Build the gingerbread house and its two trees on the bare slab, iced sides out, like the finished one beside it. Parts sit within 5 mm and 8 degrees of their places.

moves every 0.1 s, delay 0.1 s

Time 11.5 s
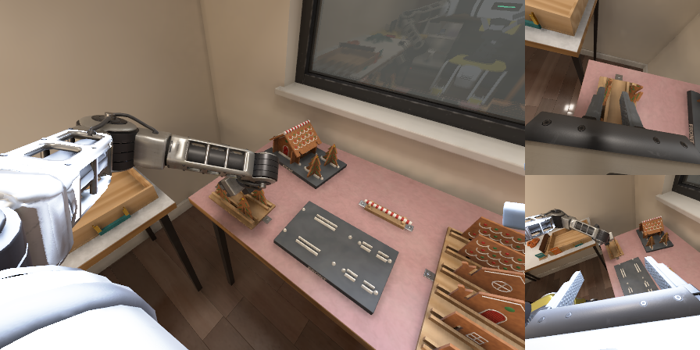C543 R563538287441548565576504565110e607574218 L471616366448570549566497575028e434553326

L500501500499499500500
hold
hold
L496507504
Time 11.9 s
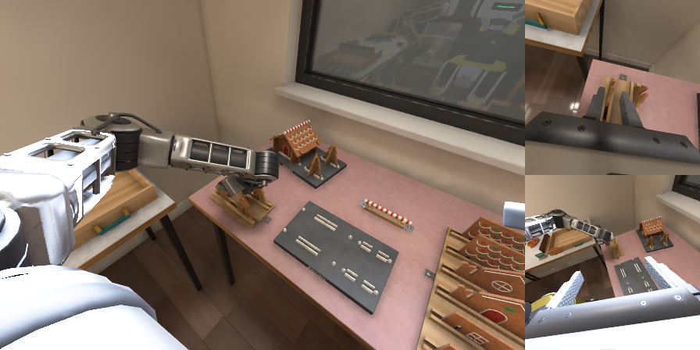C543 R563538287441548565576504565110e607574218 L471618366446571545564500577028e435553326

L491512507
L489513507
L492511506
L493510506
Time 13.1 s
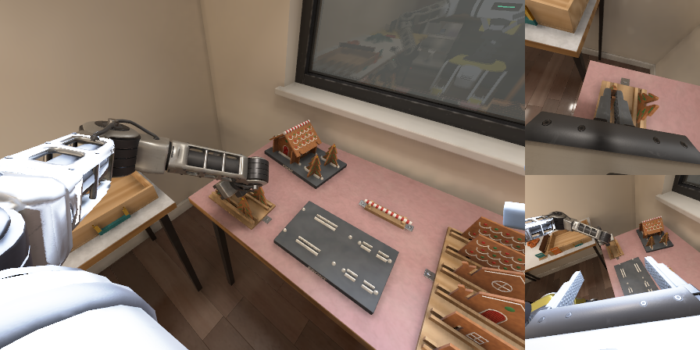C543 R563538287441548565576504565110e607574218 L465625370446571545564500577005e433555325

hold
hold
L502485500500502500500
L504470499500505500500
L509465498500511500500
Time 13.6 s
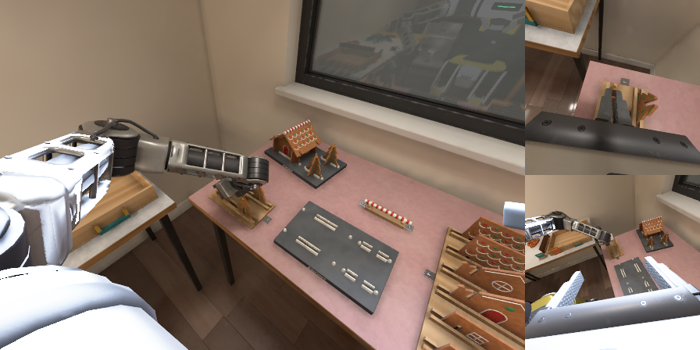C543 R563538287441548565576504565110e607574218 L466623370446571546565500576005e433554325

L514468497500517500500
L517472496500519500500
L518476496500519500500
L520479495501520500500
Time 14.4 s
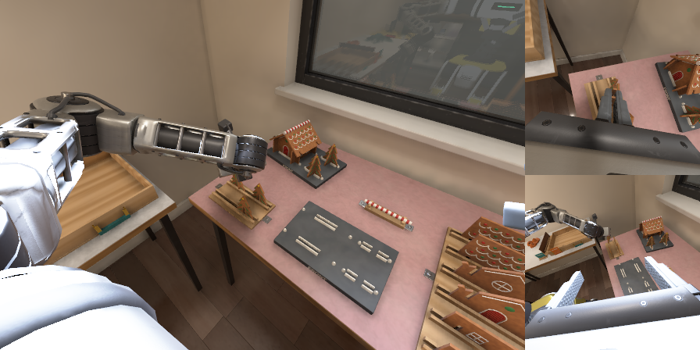C543 R563538287441548565576504565110e607574218 L480600366476571567594500534005e424544324

L526485491500520500500
L526487491500519500500
L527488490500519500500
L528489490500520500500
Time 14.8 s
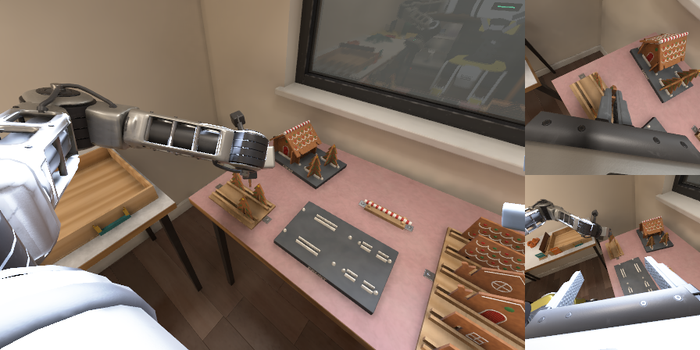C543 R563538287441548565576504565110e607575218 L491594363496571571600500506005e423541324

L528490489500520499500
L529492489500520499500e502495501
L529493488500519500500e504493503
L529495487500519500500
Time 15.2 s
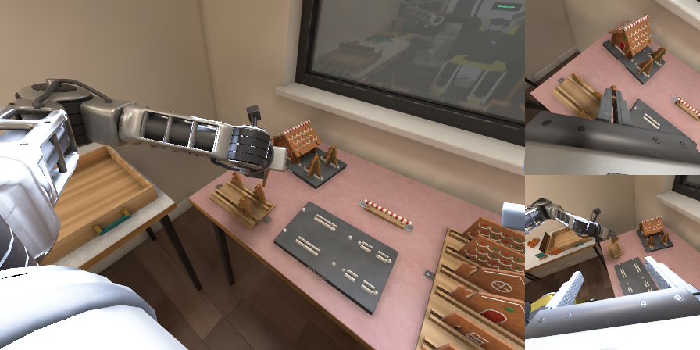C543 R563538287441548565576504565110e607575218 L503590358517570569597500476005e423539325

L529496487500520500500
L529497488500520500500
L529499487500520500500
L529501486500519500500
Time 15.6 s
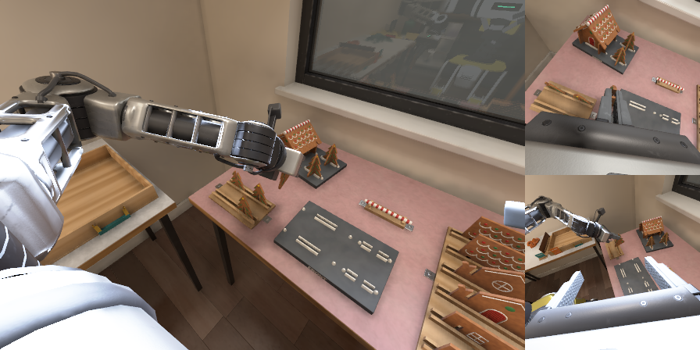C543 R563538287441548565576504565110e607574218 L516587353536570561586500449005e425537326

L529501487500519500500
L528503487500520500500e509498503
L528504486500520499500e510497503
L528505485499520499500e512496504
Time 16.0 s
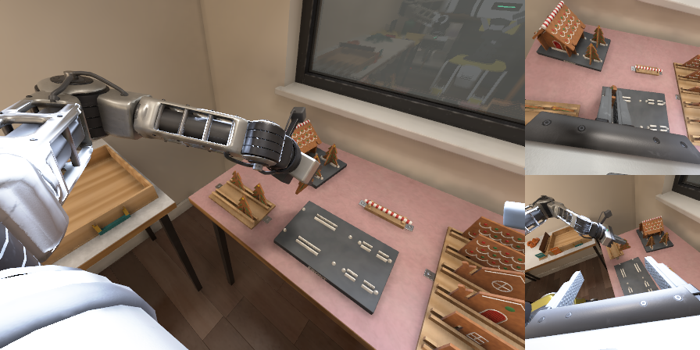C543 R563538287441548565576504565110e607574218 L529588347552571548567501426005e429538327

L527507486499519500500
L527507487500519500500
L526508486500520500500
L525510485500520500500
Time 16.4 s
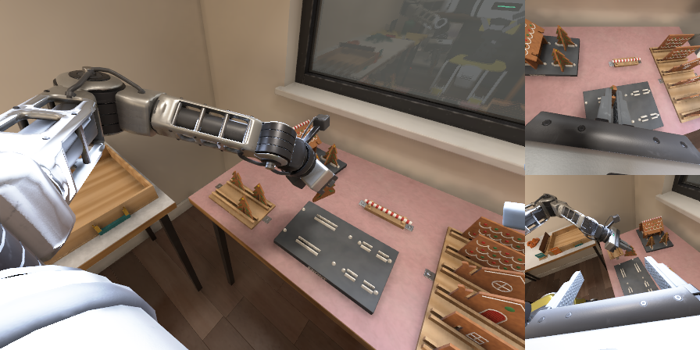C543 R563538287441548565576504565110e607574218 L541591341564571531543500410005e435537329

L525510486500520500500
L524512486500520500500
L523512486500519500500e525493503
L521512488500518500500e525495502
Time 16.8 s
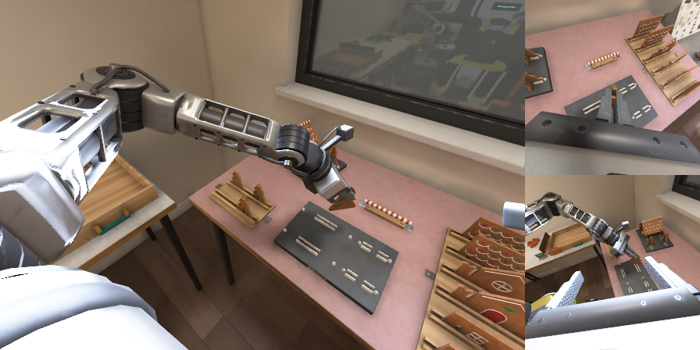C543 R563538287442548565576504565110e607574218 L551596335570571510515500401005e444536331

L519512489501517500500e524500501
L518513490501516500500
L517512490500516500500
L517513489500517500500
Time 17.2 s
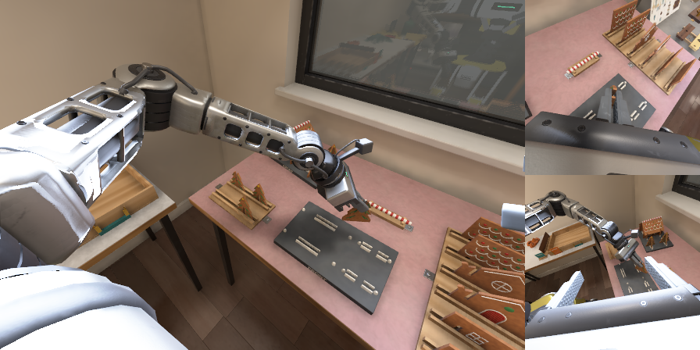C543 R563538287441548565576504565110e607575218 L560601330570571493490501401005e454536331

L518516488500518500500
L519518487500519500500
L518519488500520499500
L517519489501520499500
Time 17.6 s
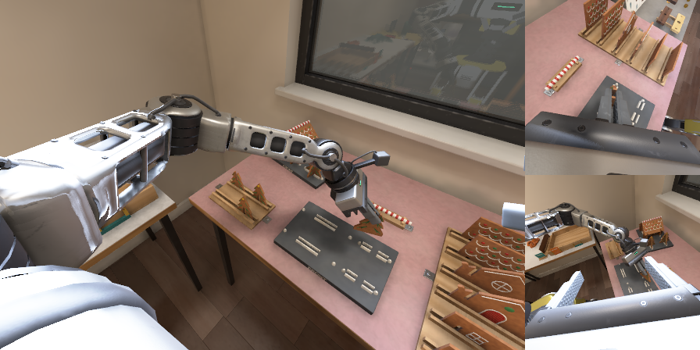C543 R563538287442548565576504565110e607574218 L568608325566571474464500407005e464548329

L515520490501519500500
L511518492501516500500
L507514494500512500500
L503507498
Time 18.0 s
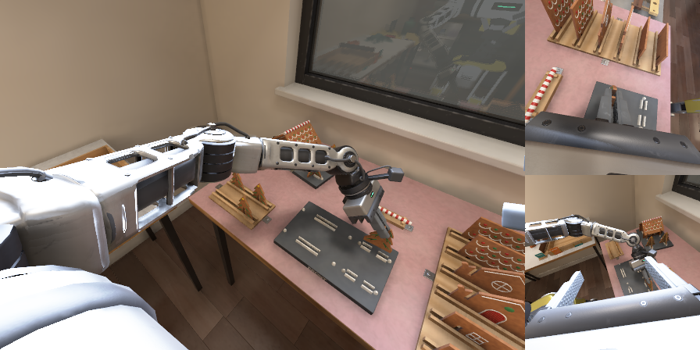C543 R563538287442548565576504565110e607574218 L574616321557571457440500420005e477557323

L501503499501502500500
hold
L500500501500500500500
hold
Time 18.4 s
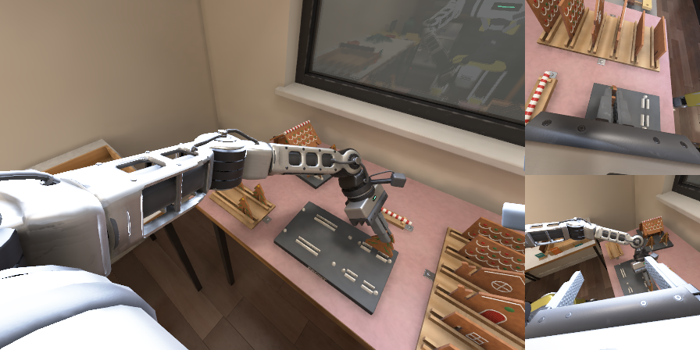C543 R563538287442548565576504565110e607574218 L575618320554571455435501424005e481558321

hold
L500505500
L499510501
L499512501499500499500
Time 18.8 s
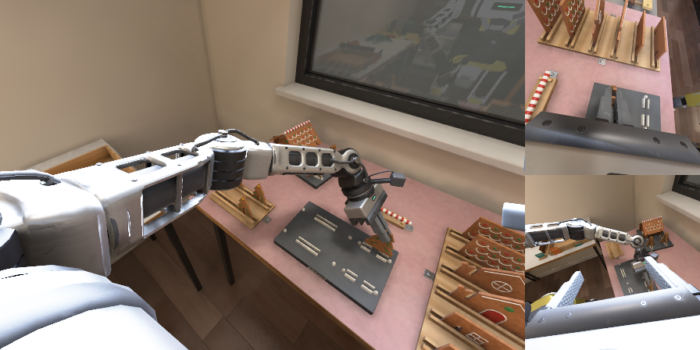C543 R563538287441548565576504565110e607575218 L575619320554571455436500423005e481559320

L500512501
L500508500500500500500
hold
hold
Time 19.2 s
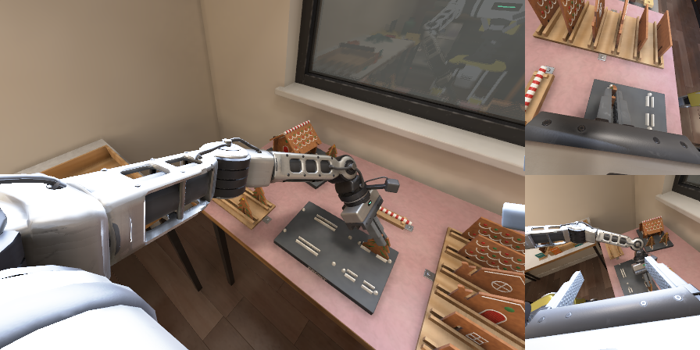C543 R563538287441548565576504565110e607575218 L575623320555570454436500424005e482561318

L500500500500500500523
hold
hold
hold
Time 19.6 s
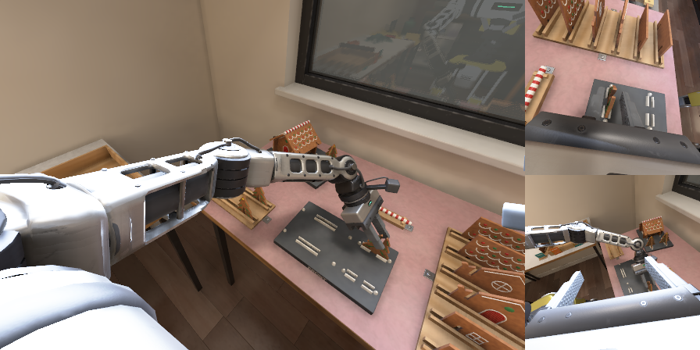C543 R563538287441548565576504565110e607575218 L575623320554570454436500424028e482561319

hold
hold
hold
R509503505500504499496 L493488506499499499500
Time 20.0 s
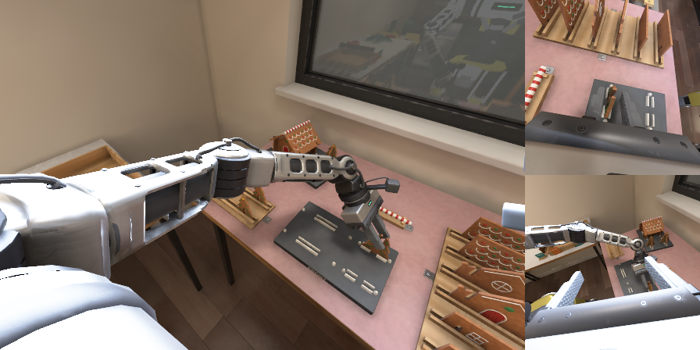C543 R563538287441548565576504565110e607575218 L575623320554570454436500424028e482561319

R518505509500509499492 L486477512498497498500
R520504510499514499500 L483476515496493494500
R518503510499518498496 L483482513493490491500
R516502509499519497500 L484486513492487489500
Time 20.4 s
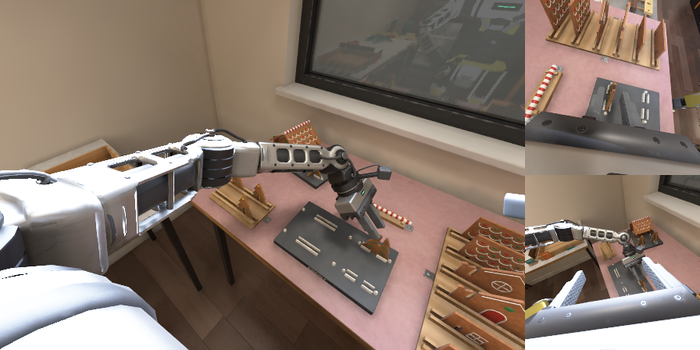C543 R569540290450549571583504555102e608574215 L570616324560567455440500420028e473559323

R516502508499519498496 L484488513493486488500
R516502507499519498500 L483490512494486488500
R516503507498519498496e502496505 L483491513494485488500
R516503507498519498500 L482491514495484489500
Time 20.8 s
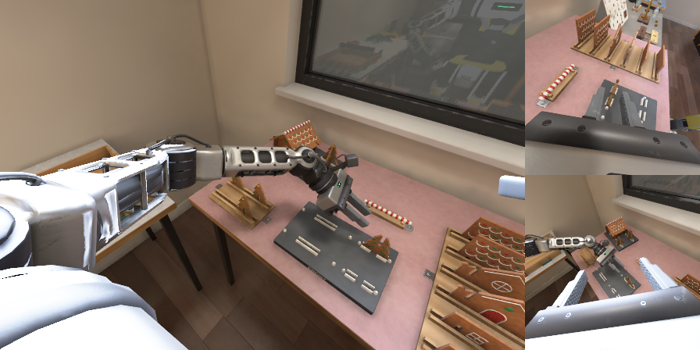C543 R576541293474552581595501530094e610572214 L563611330578551463457501410028e456564324

R516503507498519499495 L480491515496484490500
R517504506498519499500 L478491516498483491500
R517505506498518499496 L477493517499483491500
R516505506498518499500 L476493518499482492500
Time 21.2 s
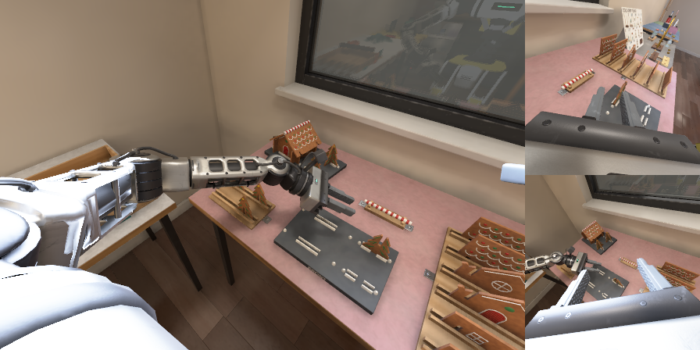C543 R583542296499555584600500502085e611570217 L555607336591536482480500402028e440568320

R516505506498519499496e507485505 L475494518499482494500
R516506505498519499500e512478501 L474494518500481496500
R517507504498519499496e512476501 L473495519500481498500
R517508505498519500500e509478504 L472495519500481500500
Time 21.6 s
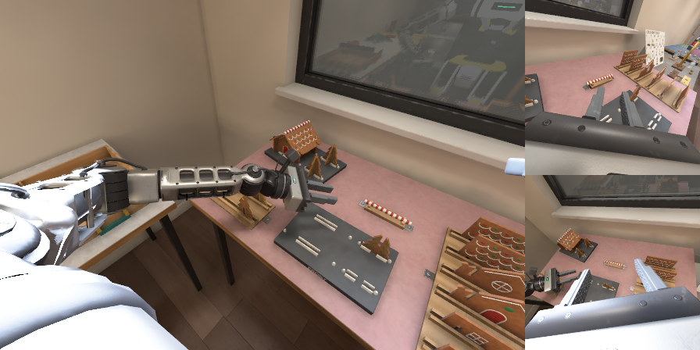C543 R590545299522557579597498474077e613564219 L544604344596527508508500400028e426570315

R516508505498519500496e507479507 L472496519499481501500
R516510504498519500500e505479509 L472496518499481502500
R516511503498519500496e504481509 L471497518499481503500
R516511503498518501500e502483510 L471497519498481504500
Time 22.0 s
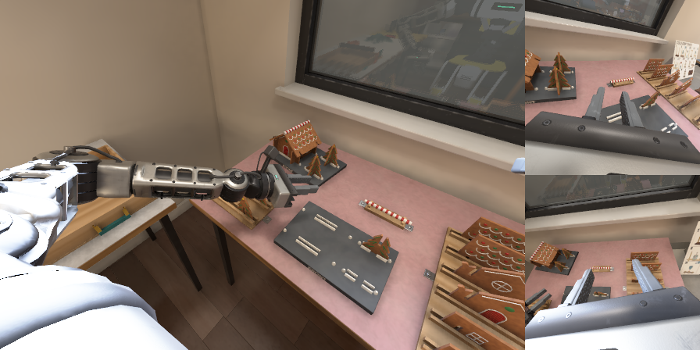C543 R597548301544559568585496448069e617555222 L531602352590529534535500406028e417561315

R515512503498518501496e501484511 L471498518497481505500
R515513503499519501500e500483512 L471499517496481506500
R514514502499519501496e499484512 L471500516496482507500
R514515502499519501500e498485513 L472500515495483507500
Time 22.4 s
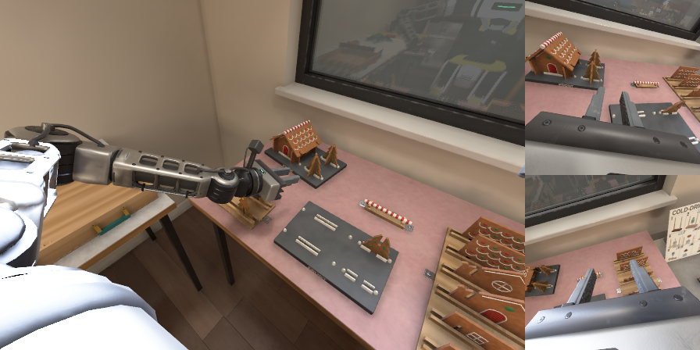C543 R604553302560561552568496426061e617547226 L519601360574536556560499420028e413552316

R514517502499518501496e496487514 L473500514493483507500
R514518502499518501500e496488513 L473501513492483507500
R513518501499519501495e496489513 L473500513491484507500
R512519500499519501500e495489514 L474502512490485506500
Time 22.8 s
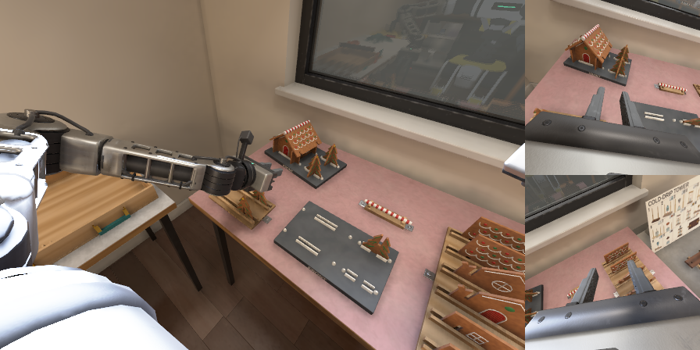C543 R610561303571563532545495411053e616542232 L506601366554549569579500438028e411547316

R512521501500519501496e494491514 L475502512490485506500
R512521501500519501500e494491513 L478502510491486506500
R511522500500518501496e493491514 L482502507492489504500
R510524499500518501500e492495514 L490502504495494502500
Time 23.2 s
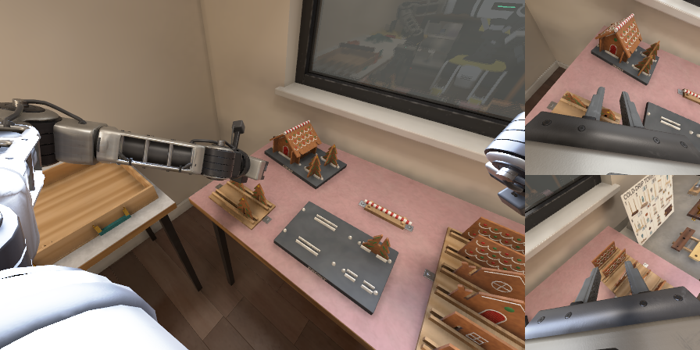C543 R615570304576564510517495402044e613538238 L496602370533563570590500457028e411544317

R510525499501519501496e490497516
R510526499501519501500e489495517
R509527499501518501496e488498517
R508528499501518501500e487501517
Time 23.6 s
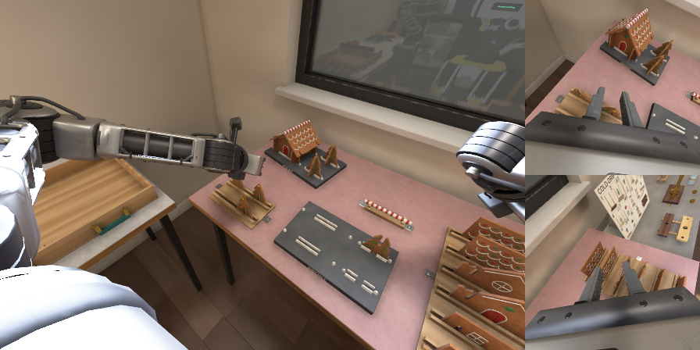C543 R620580303576564489489496401036e609535245 L493602371529567569592500462028e411543317

R508530499501519500496e484502518
R509532498501519500500e482506519 Le499503499
R508533498501518500500e481514519
R508537497501518499500e479524516
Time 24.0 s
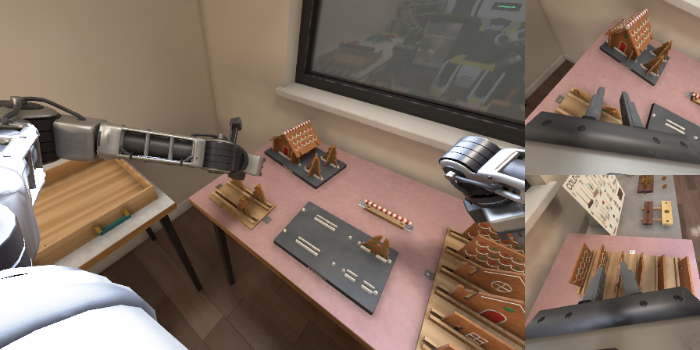C543 R623593303569565469462497408028e602537253 L493602372529566569592500462028e411543317

R508537498502518498500
R506533497502515498500
R505526497501510499500
R503514497
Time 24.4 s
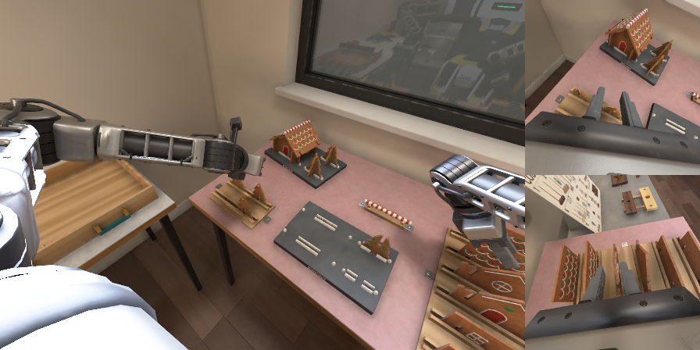C543 R626608301561564453439500421028e592547260 L493602371529567569592500462028e411544317

R501505499500501500500
hold
hold
R505505496
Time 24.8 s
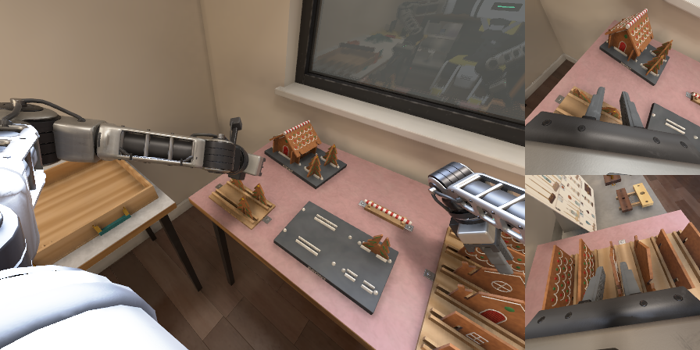C543 R627612301559564451436500423028e589550261 L493602371529567569592500462028e411544317

R510510491
R511512490500501500500
R510510492
R508508493
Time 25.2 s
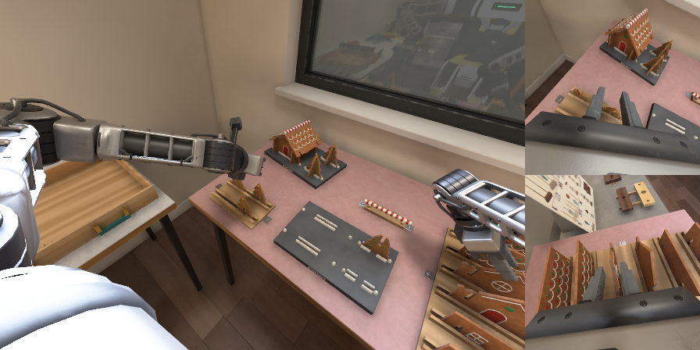C543 R630615298559564451436500423028e590552259 L493602371529567569592500462028e411544317

R507507494
R504505496
hold
hold
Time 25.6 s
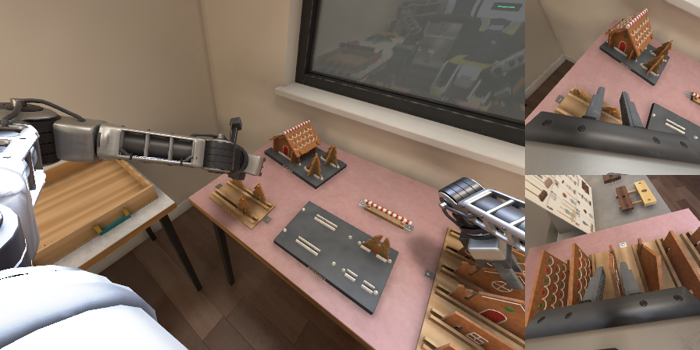C543 R633618296558564450435500424028e592553258 L493602371529567569592500462028e411544317

R500500500500500500472
hold
hold
hold
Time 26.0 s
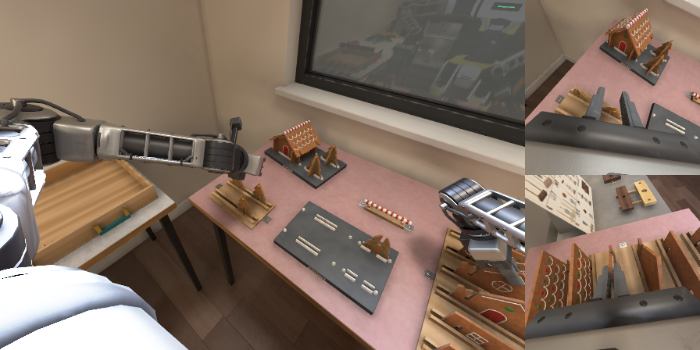C543 R633619296558564450435500424005e592553258 L493602371529567569592500462028e411544317

hold
hold
R498486502501497500500
R495474504501494500500
R492471507501489501500
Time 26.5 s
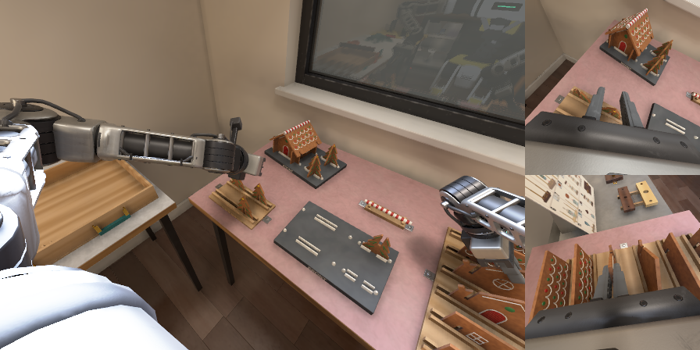C543 R633615296560565453438500422005e594552257 L493602371529567569592500462028e411544317

R490477509501484502500
R489480510501481503500
R488483510501481503500
R487485511501481502500
